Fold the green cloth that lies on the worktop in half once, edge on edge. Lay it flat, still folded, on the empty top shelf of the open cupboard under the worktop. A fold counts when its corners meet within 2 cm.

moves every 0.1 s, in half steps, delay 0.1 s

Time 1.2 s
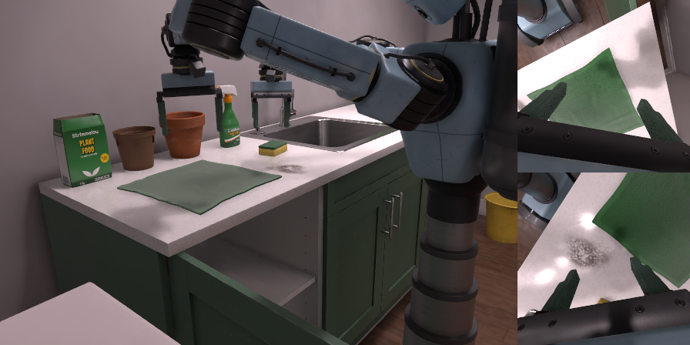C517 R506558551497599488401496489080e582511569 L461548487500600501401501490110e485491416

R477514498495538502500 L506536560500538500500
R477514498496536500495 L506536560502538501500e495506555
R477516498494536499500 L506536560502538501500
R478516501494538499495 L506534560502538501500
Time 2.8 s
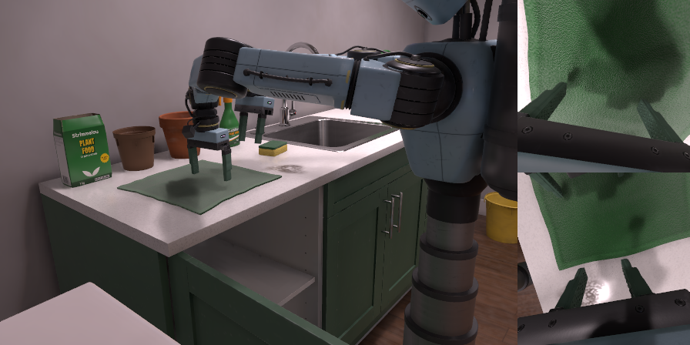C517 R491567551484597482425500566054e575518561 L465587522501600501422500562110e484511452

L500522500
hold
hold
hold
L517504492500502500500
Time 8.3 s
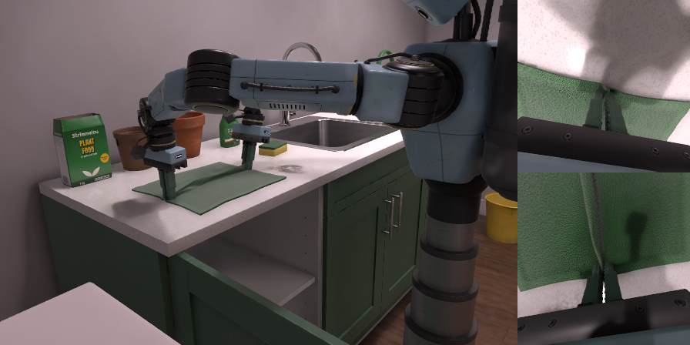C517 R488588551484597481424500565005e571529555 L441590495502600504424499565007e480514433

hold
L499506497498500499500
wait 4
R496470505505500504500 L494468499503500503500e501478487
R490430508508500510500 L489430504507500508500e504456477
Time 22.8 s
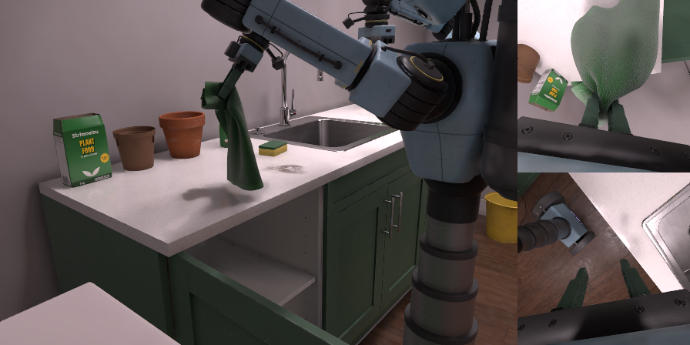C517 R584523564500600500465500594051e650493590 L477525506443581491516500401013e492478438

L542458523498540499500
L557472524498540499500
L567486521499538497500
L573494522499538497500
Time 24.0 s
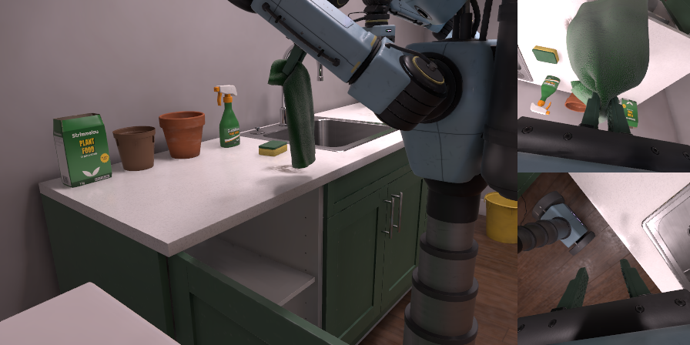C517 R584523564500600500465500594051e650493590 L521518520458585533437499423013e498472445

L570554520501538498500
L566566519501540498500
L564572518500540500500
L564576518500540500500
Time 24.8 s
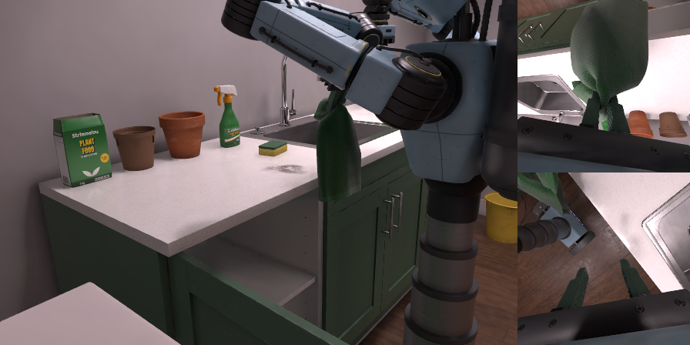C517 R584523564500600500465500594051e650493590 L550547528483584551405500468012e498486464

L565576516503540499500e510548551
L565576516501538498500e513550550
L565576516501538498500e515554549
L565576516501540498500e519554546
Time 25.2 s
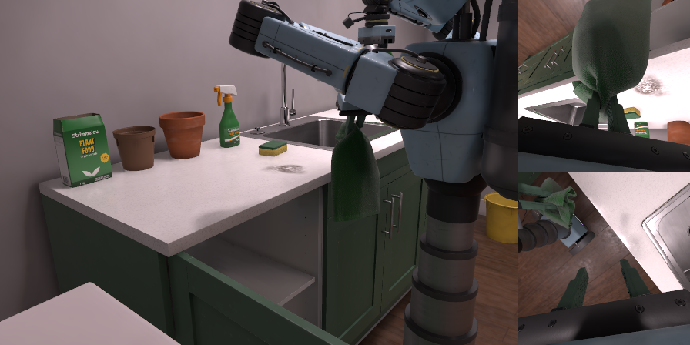C517 R584523564500600500465500594051e650493590 L565563532498584554400500495012e501496475

L560570514502538501500
L538544508502524501500
hold
L500500500
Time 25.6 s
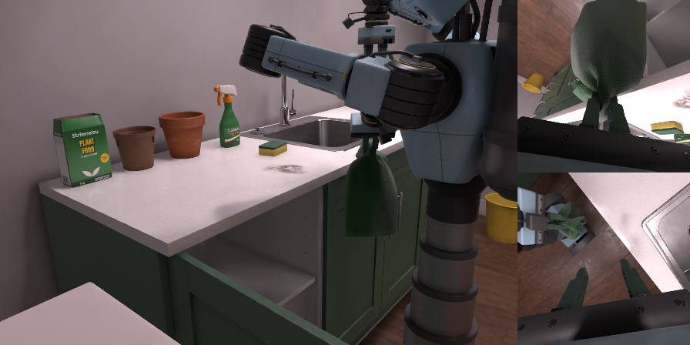C517 R584523564500600500465500594051e650493590 L575575534509583555401500516012e504504481

hold
hold
hold
hold
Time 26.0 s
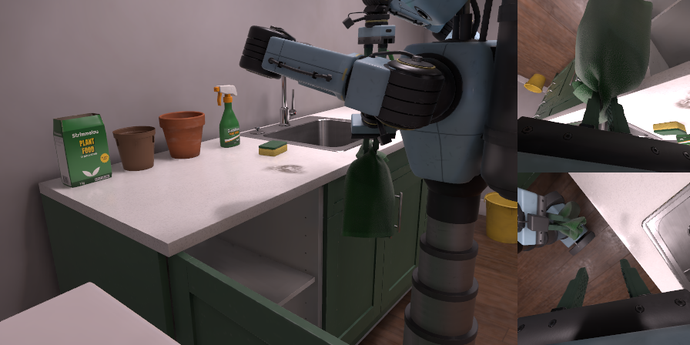C517 R584523564500600500465500594051e650493590 L575575534509583555401500516012e504504481

hold
hold
hold
hold
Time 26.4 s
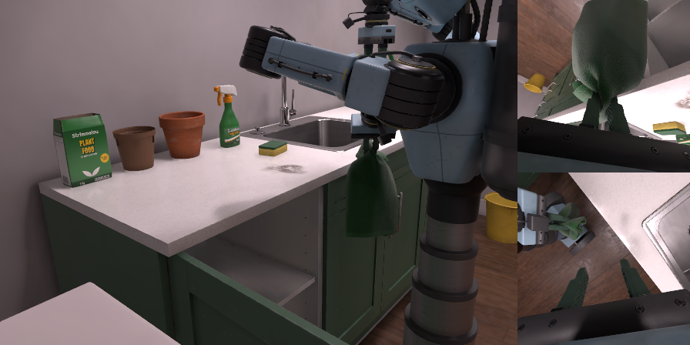C517 R584523564500600500465500594051e650493590 L575575534509583555401500516012e504504481

hold
hold
hold
hold
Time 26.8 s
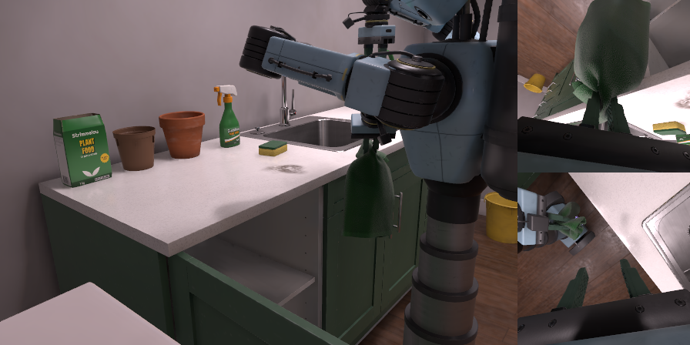C517 R584523564500600500465500594051e650493590 L575575534509583555401500516012e504504481

hold
hold
hold
hold
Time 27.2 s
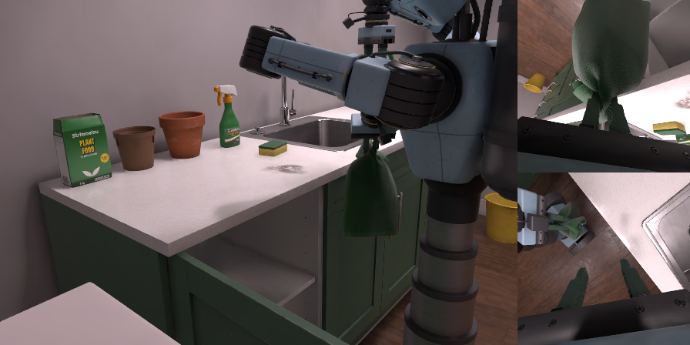C517 R584523564500600500465500594051e650493590 L575575534509583555401500516012e504504481

hold
hold
hold
hold
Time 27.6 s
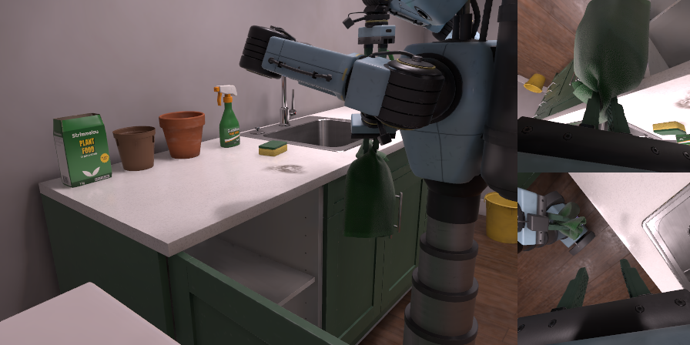C517 R584523564500600500465500594051e650493590 L575575534509583555401500516012e504504481

hold
hold
hold
hold
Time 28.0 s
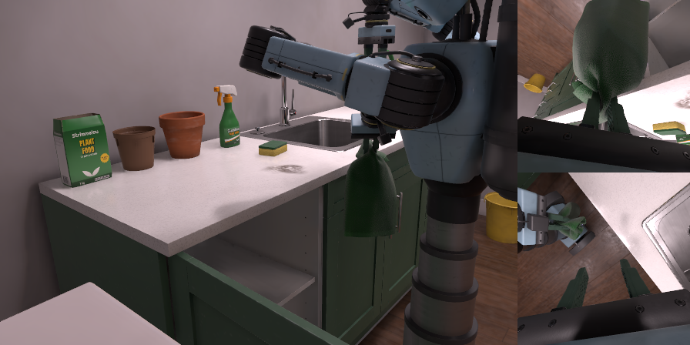C517 R584523564500600500465500594051e650493590 L575575534509583555401500516012e504504481

hold
hold
hold
hold
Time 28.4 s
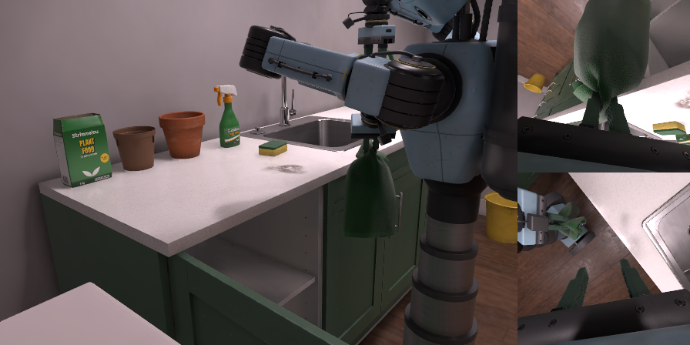C517 R584523564500600500465500594051e650493590 L575575534509583555401500516012e504504481

hold
hold
hold
hold
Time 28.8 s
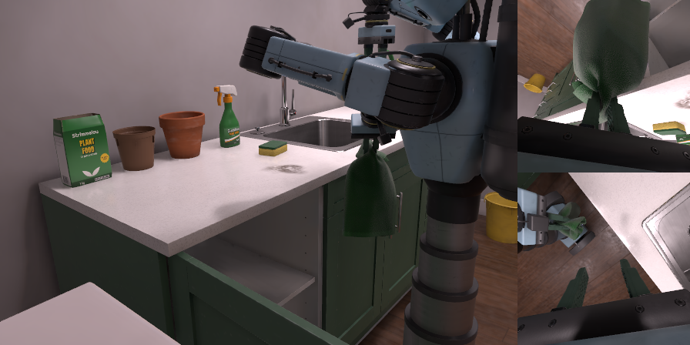C517 R584523564500600500465500594051e650493590 L575575534509583555401500516012e504504481

Le488534497
Le478572495
L500500500500502500500e481590494
L502500501e488594492
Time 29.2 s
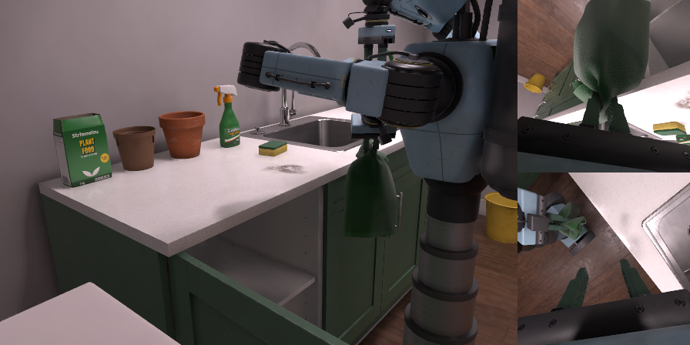C517 R584523564500600500465500594051e650493590 L575575534509583554401500516012e500516480

L502500501500502500500e495596491
Le502596490
Le508594488
L502498501e515594487
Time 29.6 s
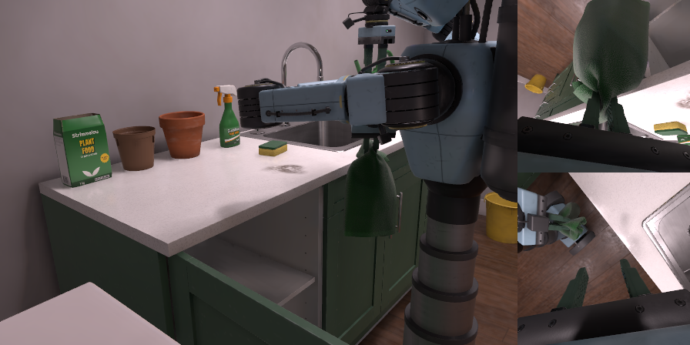C517 R584523564500600500465500593051e650493590 L575575534509584554401500516012e500536478

Le524594486
L502500501502502501500e530588487
L502500501e534584487
Le541582486
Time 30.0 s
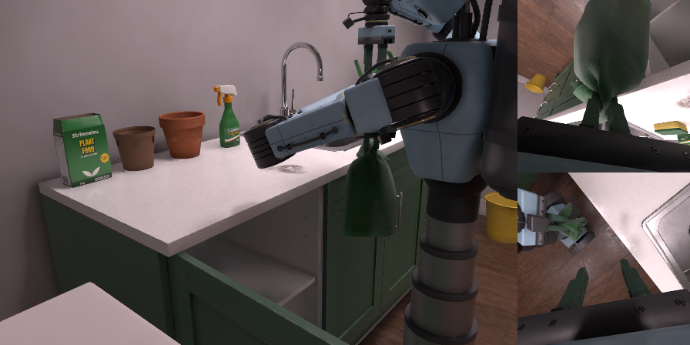C517 R584523564500600500465500594051e650493590 L575575534509583554401500516012e506555475

Le549578485
L500500500e553574484
L499498502e557570486
Le549552489
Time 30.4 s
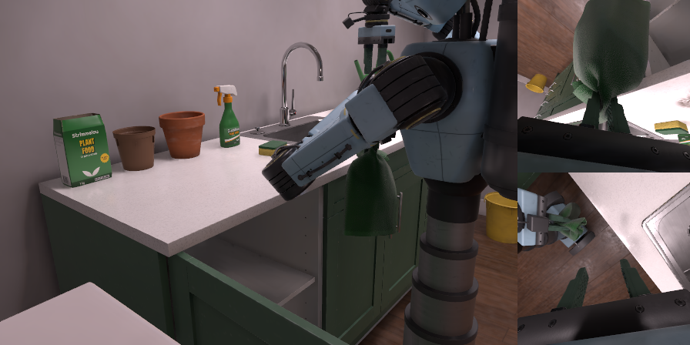C517 R584523564500600500465500594051e650493590 L575575534509584554401500516012e518572472

hold
hold
hold
L500500500501502498500
hold
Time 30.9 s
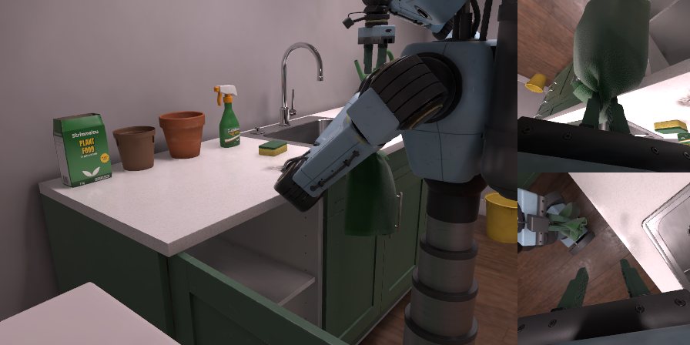C517 R584523564500600500465500594051e650493590 L575575534509584554401500516012e521575471

hold
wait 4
R500502500 L501502498
R500508500e500508500 L501508498e504510502
R500516500e500516500 L500516500e503518503
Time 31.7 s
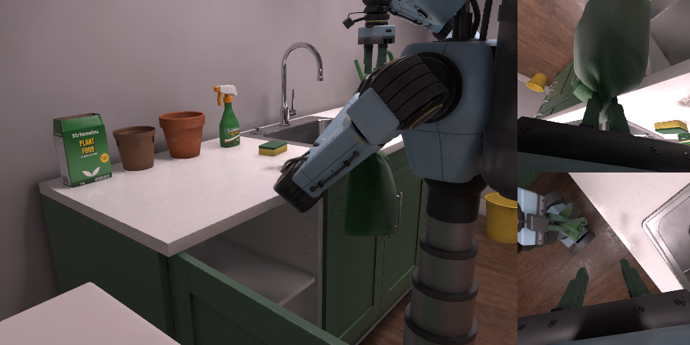C517 R584524564500600500465500594051e650494590 L575576534509583555401500516012e521576471

R500524500e498526499 L502526501e501526503
R500532500e498534499 L500532500e501532503
R500542500e500542500 L500542500e502540501
R500550500e500546500 L500548500e499546497
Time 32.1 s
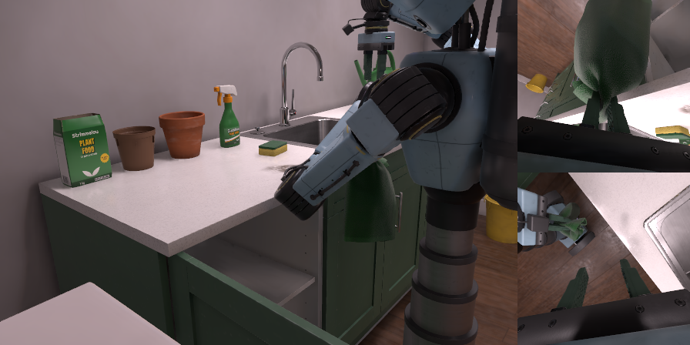C517 R584530564500600500465500594051e650501590 L575582534509583554401500516012e521583471

R500556500e501550503 L500556500e499548493
R500554500e501548503 L500554500e498546495
R500546500e500544500 L500546500e500542500
R500540500e500542500 L500540500e501542503
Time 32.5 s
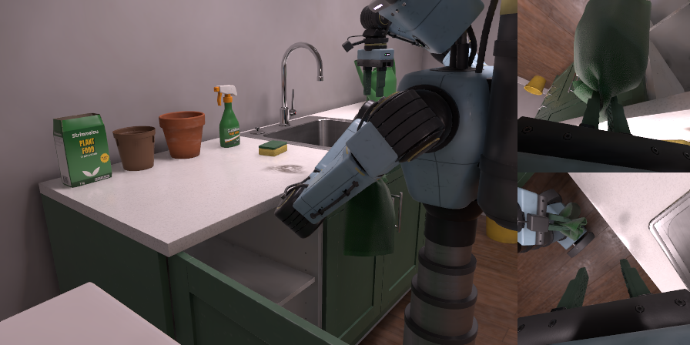C517 R584541564500600500465500594051e650511590 L575593534509583555401500516012e521593470

R500540500e500542500 L501540498e501542503
R500542500e500544500 L501544498e499542502
R500544500e500544500 L500544500e499544502
R500546500e500546500 L500544500e502544501
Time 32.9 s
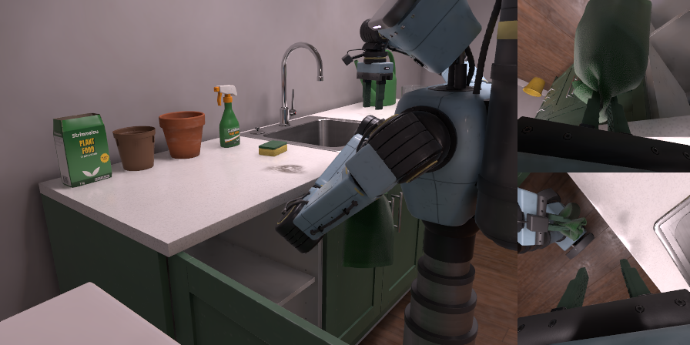C517 R584550564500600500465500594051e650521590 L575603534509583554401500516012e521603470

R500546500e499546502 L500546500e502544501
R500546500e500546500 L500546500e500544500
R500546500e500544500 L500546500e500544500
R500544500e500544500 L500544500e500542500
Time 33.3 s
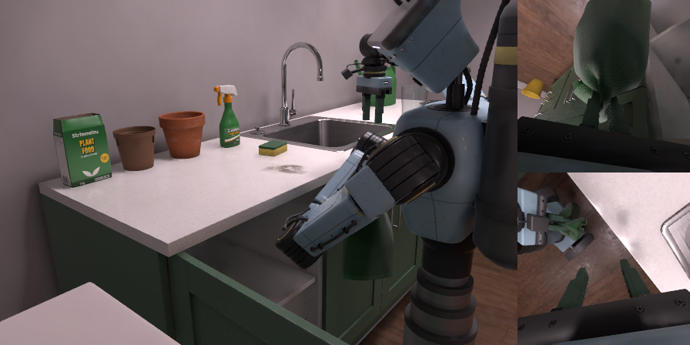C517 R584561564500600500465500594051e650531590 L575613534509583554401500516012e521612470

R500544500e500544500 L500544500e500542500
R500544500e500544500 L500544500e499542502
R500542500e500544500 L501542498e501542503
R500542500e500544500 L501542498e501542503
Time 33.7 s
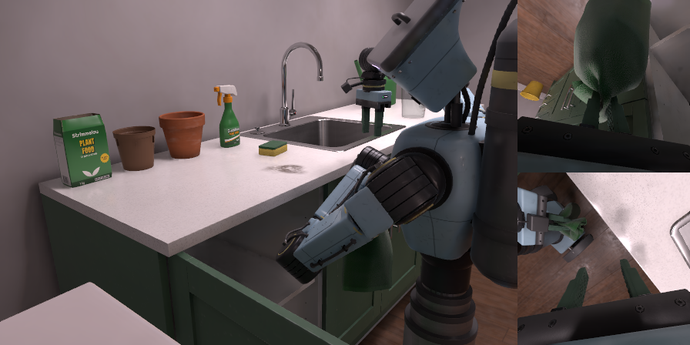C517 R584570564500600500465500594051e650540590 L575622534509583554401500516012e521622470

R500544500e500544500 L500544500e502544501
R500546500e500544500 L500546500e500544500
R500544500e500544500 L500544500e501542503
R500544500e500546500 L500544500e501542503
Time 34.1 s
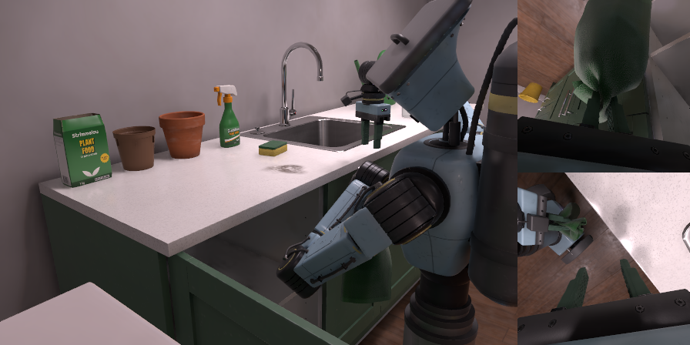C517 R584580564500600500465500594051e650550590 L575632534509583554401500516012e521632470

R500542500e498544499 L500542500e501542503
R500536500e498540499 L500536500e501540507
R500526500e498532499 L502526501e503532508
R500518500e498520499 L502516501e502520505
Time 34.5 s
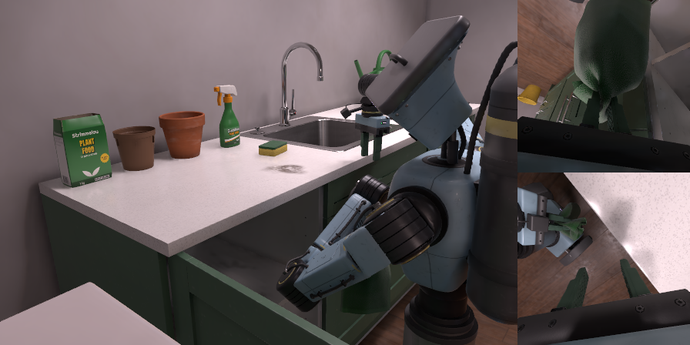C517 R584588564500600500465500594051e650558590 L575640534509583554401500516012e521640471

Re500508500
hold
hold
hold
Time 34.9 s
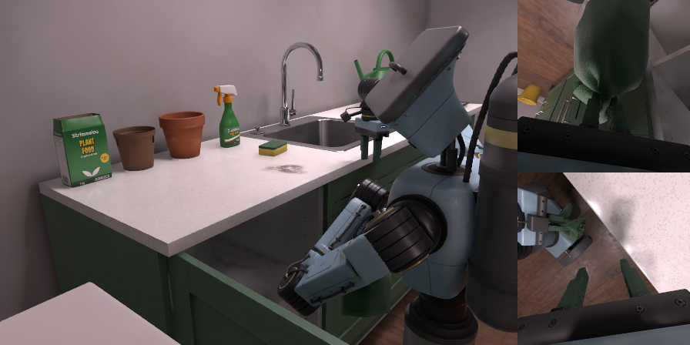C517 R584589564500600500465500594051e650559590 L575641534509583555401500516012e521641472

hold
L501502498
hold
hold
hold
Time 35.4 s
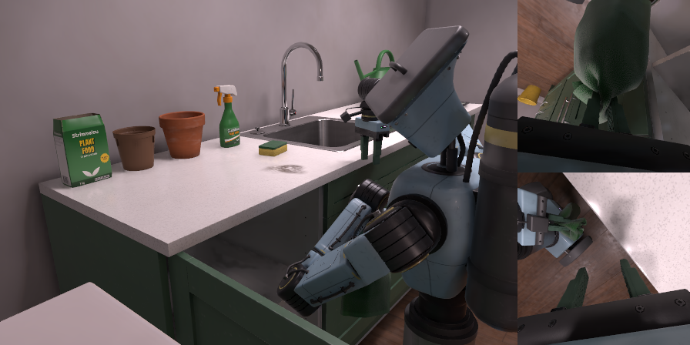C517 R584589564500600500465500594051e650559590 L575641534509583554401500516012e521641471

hold
L473514492502488501500e472492483
L445528486504472502500e455494462
L433534483505466502500e463506451
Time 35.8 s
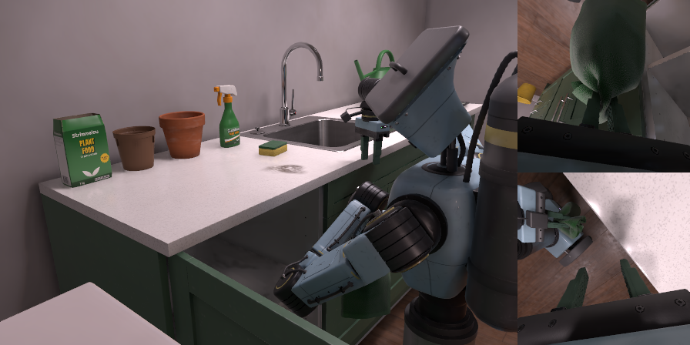C517 R584589564500600500465500594051e650559590 L569644533503583556400500507012e516641468

L436534482505466502500e477516448
L436534482505464502500e482518448
L436534482504464502500e485518450
L436534482504464502500e487516450
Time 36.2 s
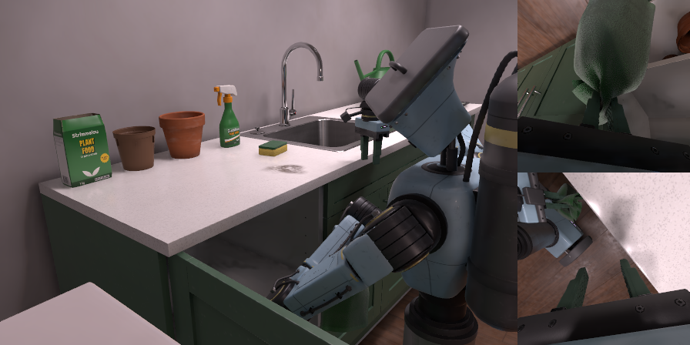C517 R584589564500600500465500594051e650559590 L555652529488580558402498482012e512644456

L434534481505464502500e489516451
L435534479505464502500e492514450
L437534480506464501500e493512453
L435532479506464501500e496510455
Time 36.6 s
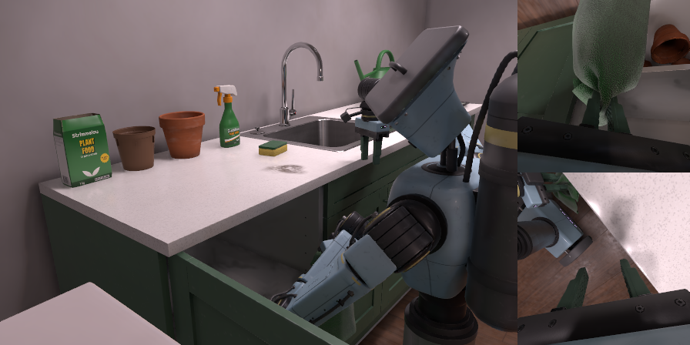C517 R584589564500600500465500594051e650559590 L541659524472578556410499457012e509647445

L435534479505464502500
L438532481505466502500e510516458
L443530481504468502500
L447526481504472502500
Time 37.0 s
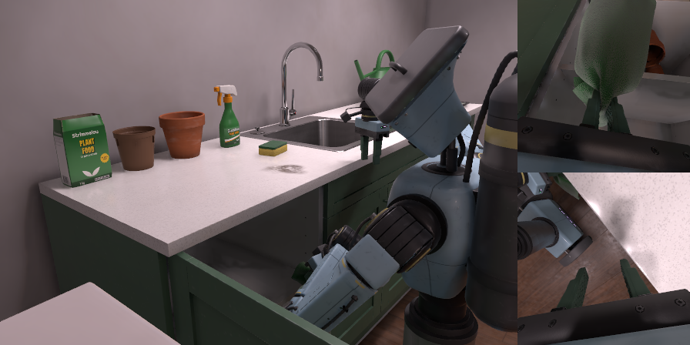C517 R584589564500600500465500594051e650559590 L528666520458576550423499437012e510650436

L455524484504478502500
L460522486502482501500
L467518490502484501500
L481510494
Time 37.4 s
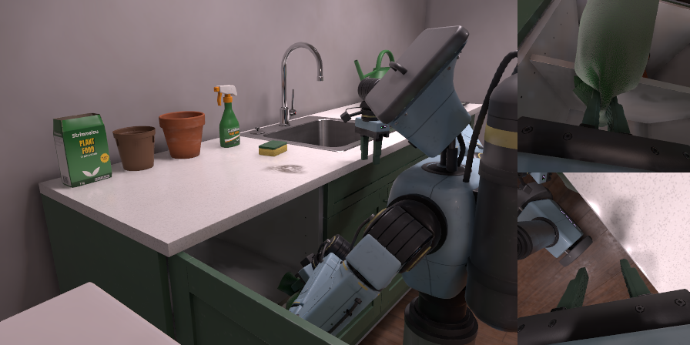C517 R584589564500600500465500594051e650559590 L519671517451574545432500427012e510650431

hold
L498500499500498500500
L500500500
hold
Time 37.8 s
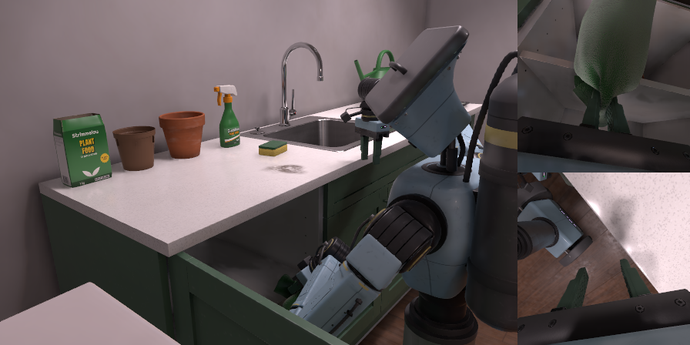C517 R584589564500600500465500594051e650559590 L519671517450574545433500426012e510650430

hold
hold
hold
hold
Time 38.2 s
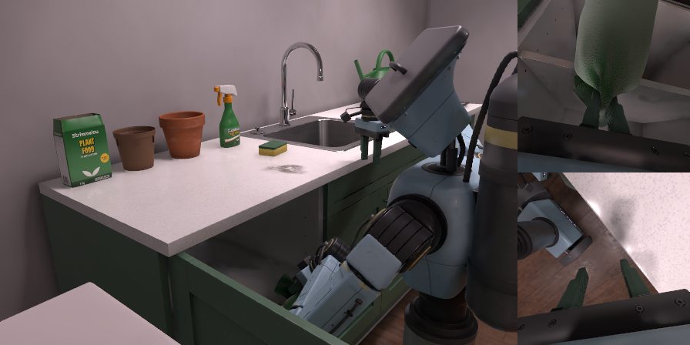C517 R584589564500600500465500594051e650559590 L519671517450574545433500426012e510650430

hold
hold
hold
hold
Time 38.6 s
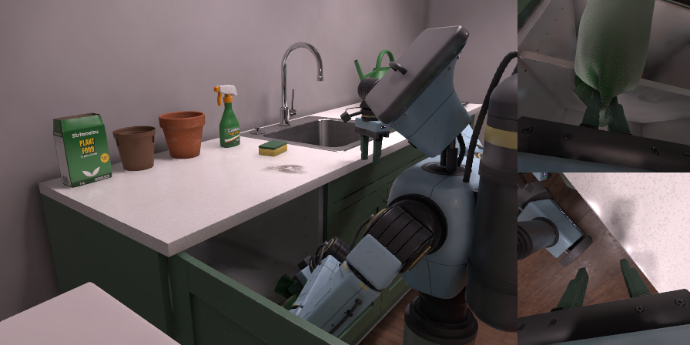C517 R584589564500600500465500594051e650559590 L519671517450574545433500426012e510650430

hold
hold
hold
hold
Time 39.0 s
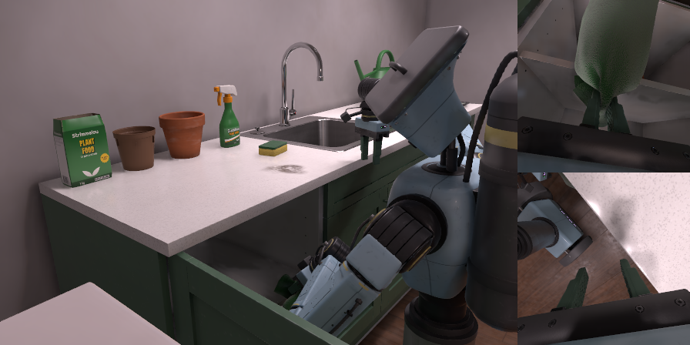C517 R584589564500600500465500594051e650559590 L519671517450574545433500426012e510650430

hold
hold
hold
hold
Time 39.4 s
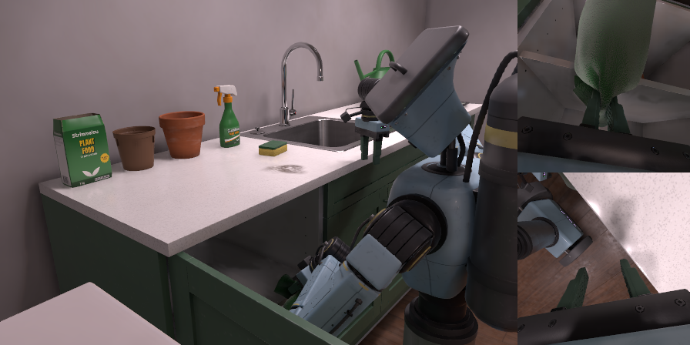C517 R584589564500600500465500594051e650559590 L519671517450574545433500426012e510650430

hold
hold
hold
hold
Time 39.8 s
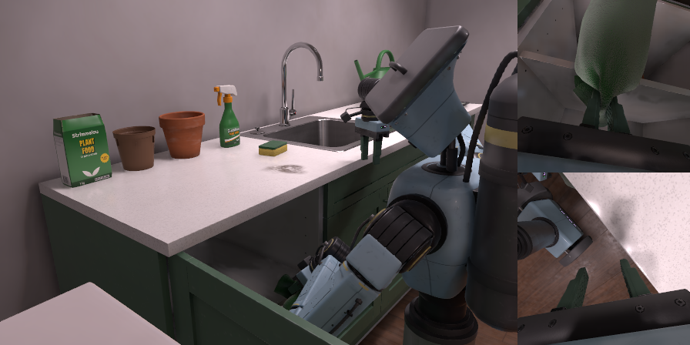C517 R584589564500600500465500594051e650559590 L519671517450574545433500426012e510650430

hold
hold
hold
hold
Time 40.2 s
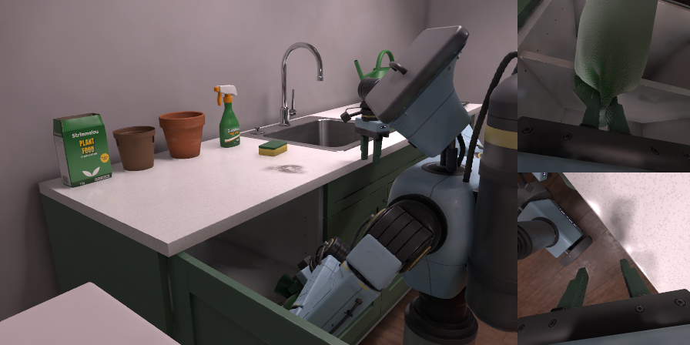C517 R584589564500600500465500594051e650559590 L519671517450574545433500426012e510650430

hold
hold
hold
hold
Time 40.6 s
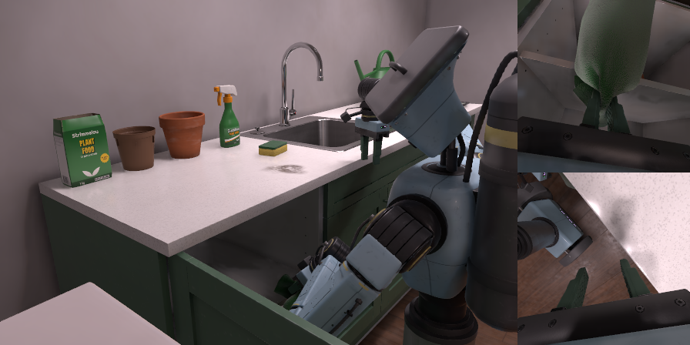C517 R584589564500600500465500594051e650559590 L519671517450574545433500426012e510650430

hold
hold
hold
hold
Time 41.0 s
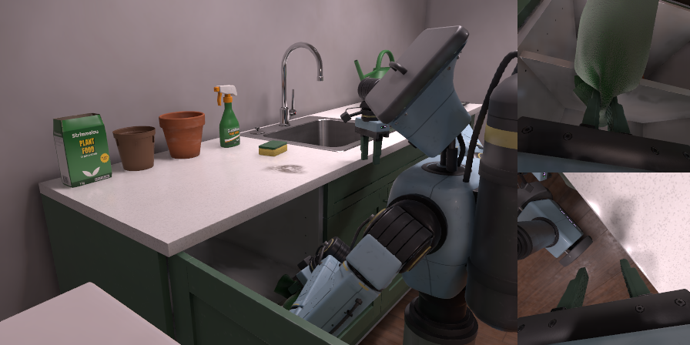C517 R584589564500600500465500594051e650559590 L519671517450574545433500426012e510650430

hold
hold
hold
hold
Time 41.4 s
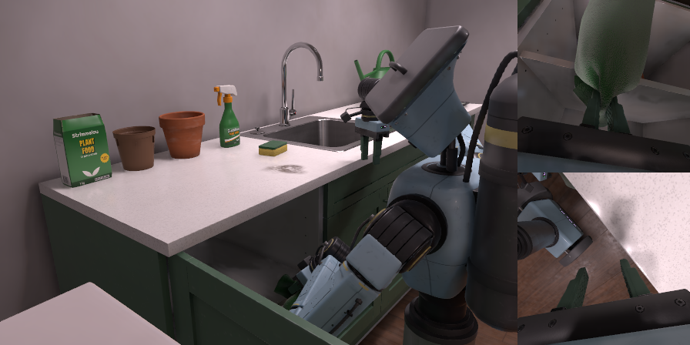C517 R584589564500600500465500594051e650559590 L519671517450574545433500426012e510650430

hold
hold
hold
hold
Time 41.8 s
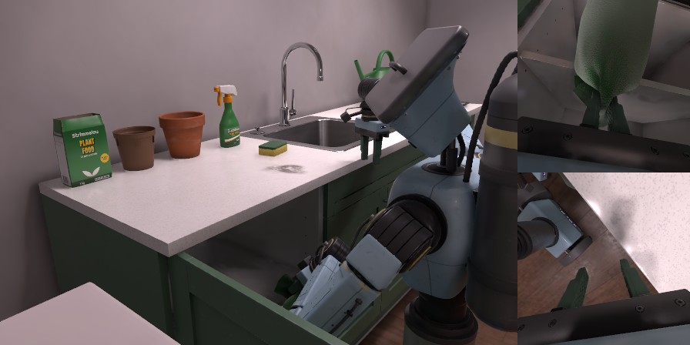C517 R584589564500600500465500594051e650559590 L519671517450574545433500426012e510650430

hold
hold
hold
hold
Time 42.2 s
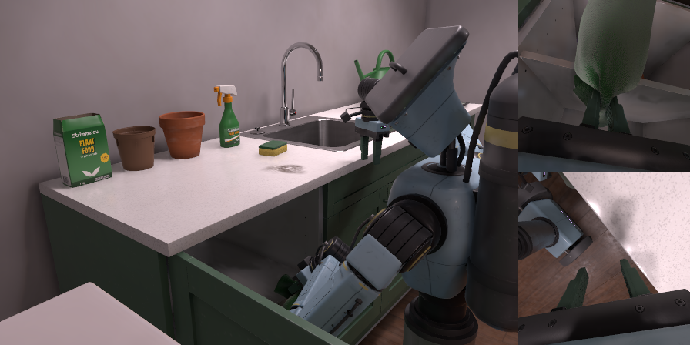C517 R584589564500600500465500594051e650559590 L519671517450574545433500426012e510650430

hold
hold
hold
hold
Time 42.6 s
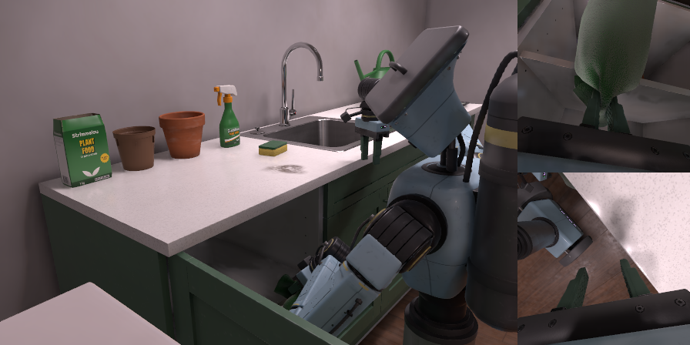C517 R584589564500600500465500594051e650559590 L519671517450574545433500426012e510650430

hold
hold
hold
hold
